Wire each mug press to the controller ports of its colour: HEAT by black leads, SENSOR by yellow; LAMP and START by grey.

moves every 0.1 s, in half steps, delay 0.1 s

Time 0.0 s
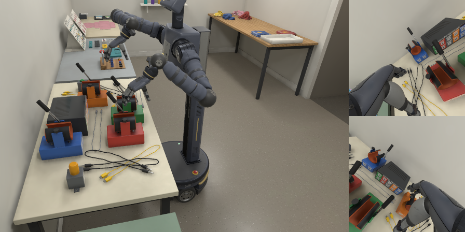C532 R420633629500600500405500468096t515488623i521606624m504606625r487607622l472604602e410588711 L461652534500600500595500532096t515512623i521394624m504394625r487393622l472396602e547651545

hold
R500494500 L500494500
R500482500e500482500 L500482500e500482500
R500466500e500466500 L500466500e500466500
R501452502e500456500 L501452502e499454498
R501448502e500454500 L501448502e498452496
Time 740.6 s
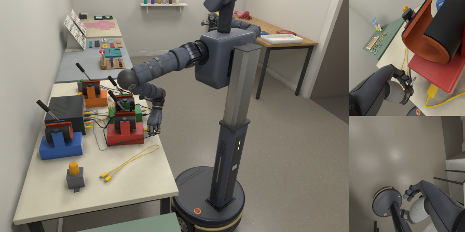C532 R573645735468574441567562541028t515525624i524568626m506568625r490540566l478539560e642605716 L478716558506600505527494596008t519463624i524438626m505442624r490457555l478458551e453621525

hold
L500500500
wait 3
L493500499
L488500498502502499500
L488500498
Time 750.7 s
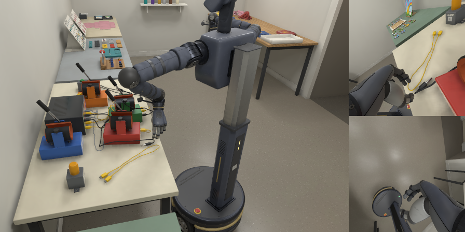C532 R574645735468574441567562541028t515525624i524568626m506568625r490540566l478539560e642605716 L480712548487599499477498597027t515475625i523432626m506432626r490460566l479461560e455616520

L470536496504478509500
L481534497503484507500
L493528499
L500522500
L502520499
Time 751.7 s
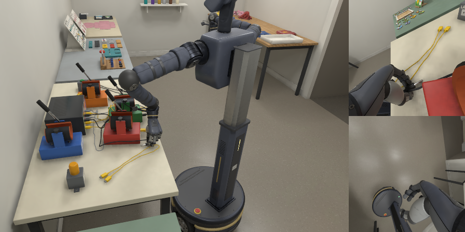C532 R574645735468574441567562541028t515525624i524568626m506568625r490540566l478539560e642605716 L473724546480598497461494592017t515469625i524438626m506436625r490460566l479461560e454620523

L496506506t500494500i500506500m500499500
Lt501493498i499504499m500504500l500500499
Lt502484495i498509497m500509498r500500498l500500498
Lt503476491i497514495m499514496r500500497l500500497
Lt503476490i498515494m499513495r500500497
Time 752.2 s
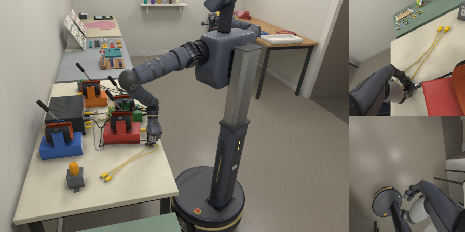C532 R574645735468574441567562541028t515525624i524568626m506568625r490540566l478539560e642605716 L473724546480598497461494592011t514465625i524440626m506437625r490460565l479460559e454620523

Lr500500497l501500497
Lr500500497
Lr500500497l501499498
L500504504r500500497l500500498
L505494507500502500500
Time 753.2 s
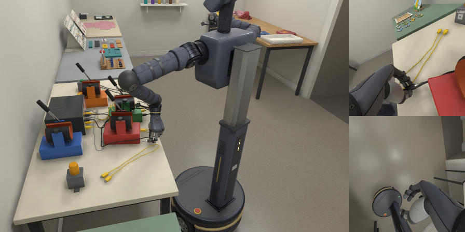C532 R573645735468574441567562541028t515525624i524568626m506568625r490540566l478539560e642605716 L477719549479598496465496594009t514465625i525442626m506439625r490459557l479460552e454622524

L510490522494530507500e489528531
L506490524494530507500r500499499l500499499e492530532
L505492522496528506500
L505494517498524505500
L504498509
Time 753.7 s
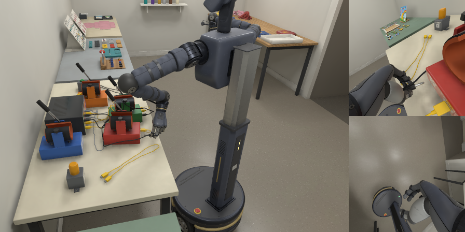C532 R573645735468574441567562541028t515525624i524568626m506568625r490540566l478539560e642605716 L479716555473596498490500600009t514465625i525442626m506439625r490458556l478458551e452628531

L502500504498504501500
hold
hold
hold
L494504502503486492500
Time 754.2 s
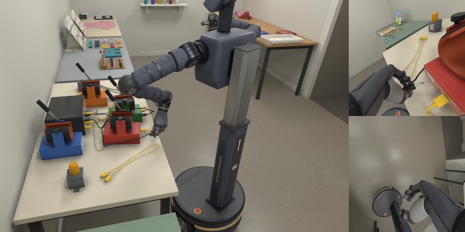C532 R573645735468574441567562541028t515525624i524568626m506568625r490540566l478539560e642605716 L479716557472596498496501600009t514465625i525442626m506439625r490458556l478458551e452630533

L486508504504474485500
L473508503505476487500
L468504501503484492500
L478502499
L488500498
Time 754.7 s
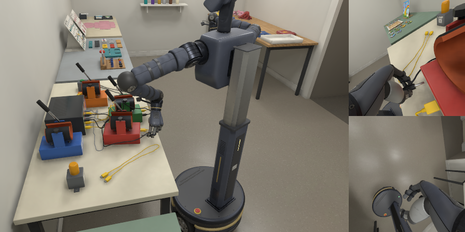C532 R573645735468574441567562541028t515525624i524568626m506568625r490540566l478539560e642605716 L474717557481598497480499598009t514465625i525442626m506439625r490458556l478458551e452624529

L491500500500500500500
L488500498
hold
L497500499
hold
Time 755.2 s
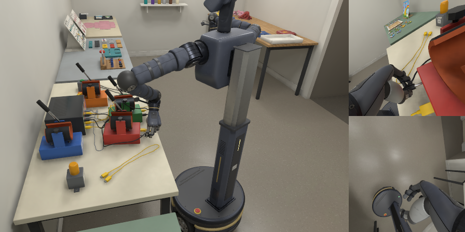C532 R573645735468574441567562541028t515525624i524568626m506568625r490540566l478539560e642605716 L472717557481598497480499598009t514465625i525442626m506439625r490458556l478458551e452623528

hold
L493498499t504470487i496516494m500514494r500499500
L487498499t505468485m500515493
L484498498i496517493
L484500498
L480500500500498500500
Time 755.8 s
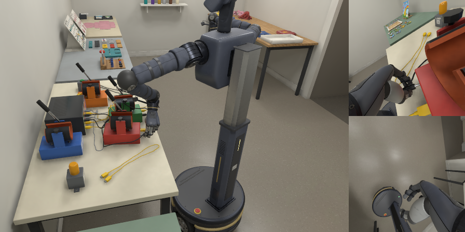C532 R574645735468574441567562541028t515525624i524568626m506568625r490540566l478539560e642605716 L470717556482598497480499598009t514464624i525442626m508439625r490457556l478458551e452622528

L477500501
L476500500501498502500
L476500500501496502500
L474502500
L472502501
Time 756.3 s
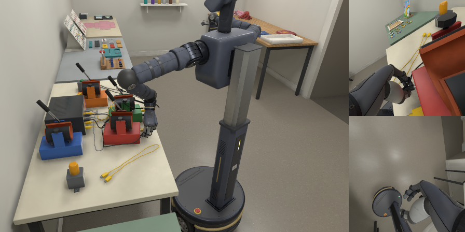C532 R574645735468574441567562541028t515525624i524568626m506568625r490540566l478539560e642605716 L467717556483598497477499597007t510463624i525444625m508439625r490457556l478458551e452621527

hold
L483506501501500502500t509475489i496511495m498512495
Lt508481492i497510496
Lt508480491
L489510500501500502500
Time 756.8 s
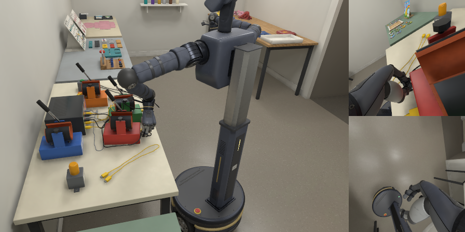C532 R574645735468574441567562541028t515525624i524568626m506568625r490540566l478539560e642605716 L465716556482598497476499597000t509456622i523447624m507440625r490457556l478458551e452620526

Lt509478490i497512495m498514494
hold
L491510500501504502500t508487494i499506497m499509495r500501502l500501501
L496510500501508502500t507504501i501495500m500500499r500501504l501502505
Lt506516503i501488501m500494500r500503507
L496510500500502500500t506518503i501486501m500493500r500502507l500501504
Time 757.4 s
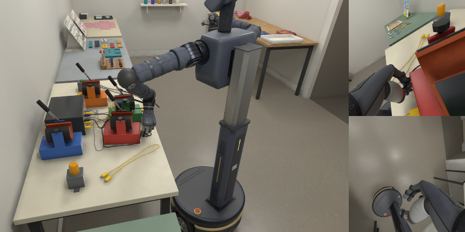C532 R574645735468574441567562541028t515525624i524568626m506568625r490540566l478539560e642605716 L465716556481598497479499598000t511457621i523445624m507440625r490458559l478460554e452620526

L499508498t504518503i501486502m500493501r500501505
L504502498t501508501i501489501r500500502l500500502
L513500499499498498500t500501500i500492501m500499500r500500502
L524502500500494496500m500501500
L536504502501488493500i500501500l500500502
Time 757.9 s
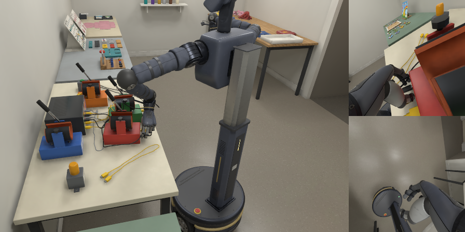C532 R573645735468574441567562541028t515525624i524568626m506568625r490540566l478539560e642605716 L466717556482598497479499598030t516475625i524430626m507432625r490460565l478460557e452621527

L540504502501486493500t500494500i500505500m500504500l501501502
L534504503502486490500i500506500m500505500
L523502503502486490500i500506500m500505500
Lt499496500i500506500m500505500
L500502500t499496500i500506500m500505500
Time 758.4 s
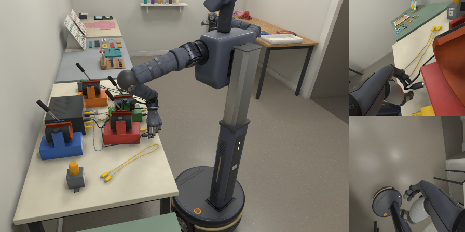C532 R573645735468574441567562541028t515525624i524568626m506568625r490540566l478539560e642605716 L474718557490599497467500594018t516469624i524434626m507437625r490460566l479461560e452622527

L497502499500498500500t500496500i500506500m500505500
L497500499t500495500i500506500m500505500
L497498499500500500500t500495500i500506500m500505500
L496500500t500495500i500507500m500505500
L491500500t500495500i500507500m500506500
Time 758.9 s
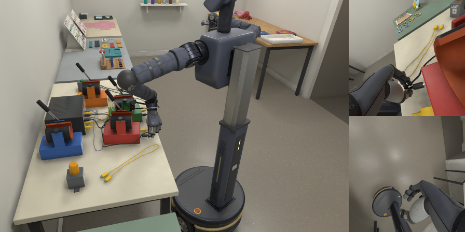C532 R573645735468574441567562541028t515525624i524568626m506568625r490540566l478539560e642605716 L474718557490599497465500594003t515463625i524444626m507445626r490460566l479461560e452622527

L487500499t500499500i500507499m500506500
L481500497i499502499m500507499
L475502498t502490497i498506498m499504498
L471504499t503480493i497510496m499507495r500500497l500500498
L467504499t504472489i497513494m498510493l500500497
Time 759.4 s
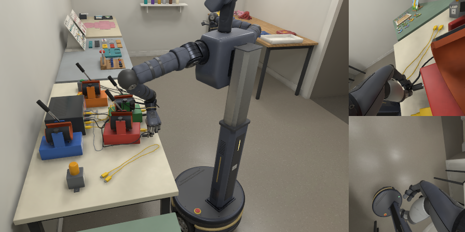C532 R574645735468574441567562541028t515525624i524568626m506568625r490540566l478539560e642605716 L473718556492600497465500594000t513464625i523449626m506450626r490460566l479461560e452621526

L462502499t505471488m499511493r500500497l501500497
L462504499r500500497l501499497
Lt506472489r500500497
Lr500500497l500500498
L480506500r500500497l500500498
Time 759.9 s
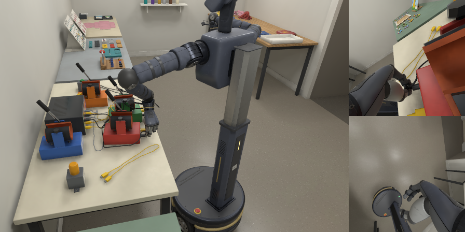C532 R574645735468574440567562541028t515525624i524568626m506568625r490540566l478539560e642605716 L471717556492600497465500594000t513461625i524448626m508450625r490460561l479460555e452620526

L485506500l500500498
Lr500499497l500499498
Ll500499498
hold
Lr499499499l500499499
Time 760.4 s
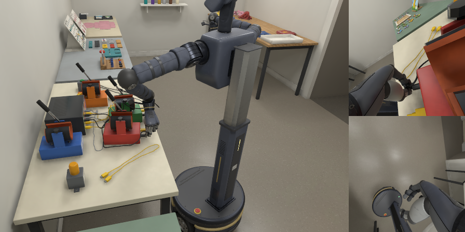C532 R574645735468574441567562541028t515525624i524568626m506568625r490540566l478539560e642605716 L471717556491600497465500594000t513461625i524448626m508450625r491459558l479460552e452620526

L487506499m497510494
L494504501t503482493i497508497m498504497r500500501l500500501
L503504501t502499498i500495499m499493499r500500504l500501503
L505504502t502511499i500490499m500484500r500501508l500501505
L506504499t502514500i501484500m499485500l500501504
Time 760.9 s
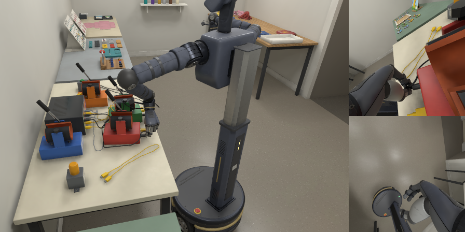C532 R574645735468574441567562541028t515525624i524568626m506568625r490540566l478539560e642605716 L471718557490599497465500594000t513461625i524446626m507447625r490459558l478459553e452621526

L504500498t501514500i499487499m499488500
L502496499t500506500i499494499m499496500r500500502l500500502
Lt500501500i499499499
Lr500500501l500500502
hold
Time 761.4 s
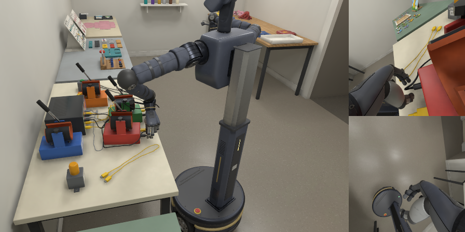C532 R574645735468574441567562541028t515525624i524568626m506568625r490540566l478539560e642605716 L472718556490599497465500594028t515475624i523432625m506432625r490460566l478460558e452621526

Ll501500501
L503496501
L503478501500502500500t500501500l501501501
L504458500500506500500
L511446495500510500500
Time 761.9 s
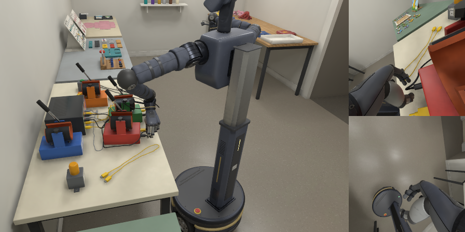C532 R573645735468574441567562541028t515525624i524568626m506568625r490540566l478539560e642605716 L472715557490599497467500594028t515474624i523432625m506432625r490460566l479461559e453619525

L520442487498514501500
L531450480498522501500
L535462476500530500500
L533474475500530500500
L526482480500524500500
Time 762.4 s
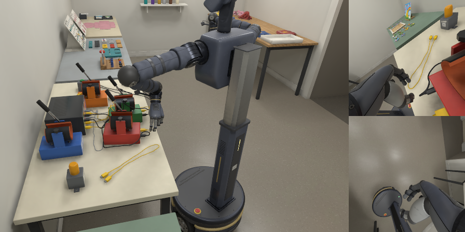C532 R573645735468574441567562541028t515525624i524568626m506568625r490540566l478539560e642605716 L478702553490599498483500599028t515475624i523432625m506432625r490460566l479461560e455614520

L515492489
L505498496500504500500
hold
hold
B500500501
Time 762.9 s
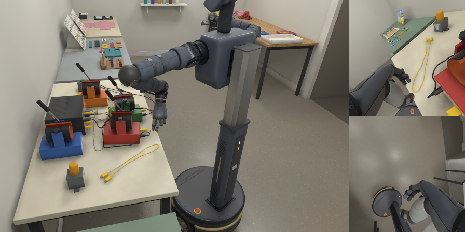C532 R573645735468574441567562541028t515525624i524568626m506568625r490540566l478539560e642605716 L482700550489599500495500600028t515475624i523432625m506432625r490460566l479461560e456613518

B500500511
B500500528
R497500499 B500500546
R495498498 B500500554
R495498498 L498502496 B500500551
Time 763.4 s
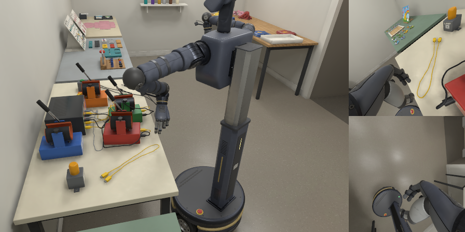C532 R560645734474574438563562547028t515525624i524568626m506568625r490540566l478539560e633605720 L486700542489599498485500599028t515475624i523432625m506432625r490460566l479461560e462613510

B500500538
L503500501 B500500519
R505502502 B502500508
R506502504 L502498504 B506500510
B512500521
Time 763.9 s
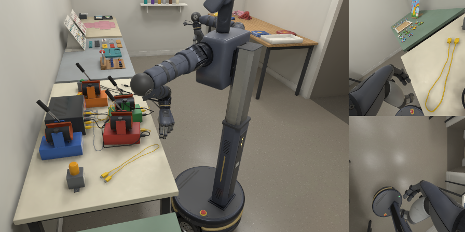C532 R545645732480574436558562553028t515525624i524568626m506568625r490540566l478539560e616605726 L491700533489599498475500597028t515475624i523432625m506432625r490460566l479461560e472613497

R494500501 B518501533
R490500498 B524501543
B528501550
B532502557
L502500499 B535502566
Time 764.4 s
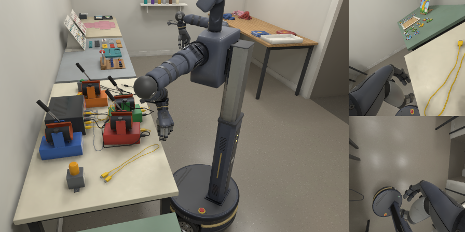C532 R514645733490574433550562561028t515525624i524568626m506568625r490540566l478539560e590605736 L490700528490599496461500592028t515475624i523432625m506432625r490460566l479461560e476613490

R497500499 B538503571
B541503574
B543503577
B544503578
B544503580
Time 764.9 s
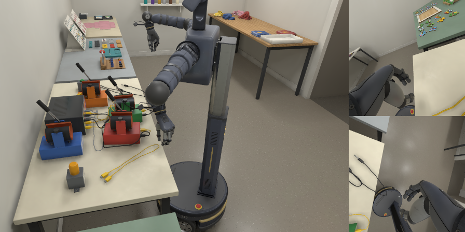C532 R453645719511574433529562573028t515525624i524568626m506568625r490540566l478539560e519605745 L493700516492599493435500576028t515475624i523432625m506432625r490460566l479461560e492613475

B543503579
B542503577
B540503574
B537503568
B534503562
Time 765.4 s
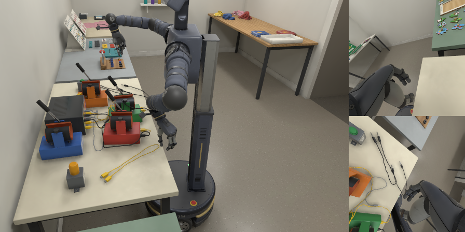C532 R406645693528574439509562578028t515525624i524568626m506568625r490540566l478539560e469605737 L498700508494599491417500556028t515475624i523432625m506432625r490460566l479461560e506613469

B530502554
B526502545
B521501536
R503498503 B516501528
L500500500 B510501519
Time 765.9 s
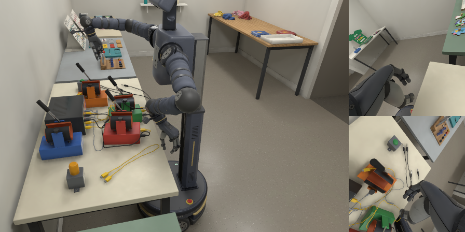C532 R379645668539574445495562579028t515525624i524568626m506568625r490540566l478539560e429605722 L502700503496599491409500541028t515475624i523432625m506432625r490460566l479461560e518613466

B504501510
R506498504 L501498502500500500500
hold
hold
hold
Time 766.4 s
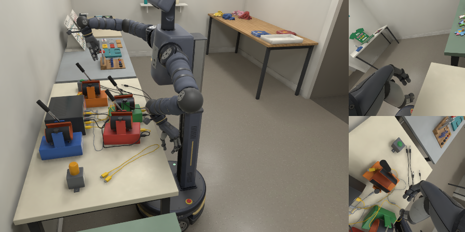C532 R376645666539574445493562578028t515525624i524568626m506568625r490540566l478539560e423605719 L502700502496599490408500538028t515475624i523432625m506432625r490460566l479461560e520613465

hold
hold
hold
hold
hold
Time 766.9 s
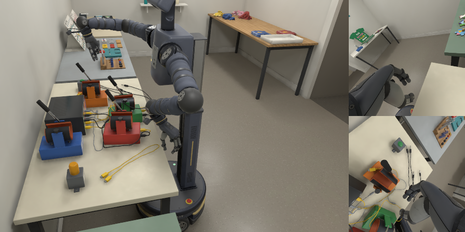C532 R376645665540574445493562578028t515525624i524568626m506568625r490540566l478539560e423605719 L502700502496599490408500538028t515475624i523432625m506432625r490460566l479461560e520613465

L479502496500504500500 B500500500
L452506490500508500500
L424512485500510500500
L402516481500514500500
L391516480500516500500
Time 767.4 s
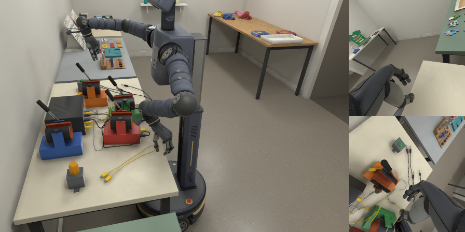C532 R376645665540574445493562578028t515525624i524568626m506568625r490540566l478539560e423605719 L487702499495599491411500545028t515475624i523432625m506432625r490460566l479461560e512619465

L386516478500516500500
L386516478500518500500
L386516478498518501500e427528512
L386516478498518501500e426522515
L386516478498518501500
